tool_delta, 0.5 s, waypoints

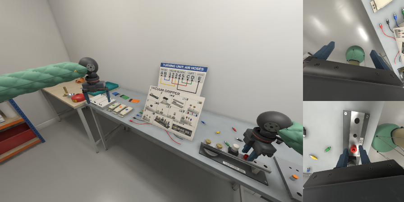R 474 477 301, 0 100 0, -22 0 -98, 32. L -328 312 549, 0 100 0, 99 0 16, 110. Base. Camera 571, 0 50 87, 100 0 0

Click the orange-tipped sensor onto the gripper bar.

R551508478500500500500 L500500500500500500500 B500500500
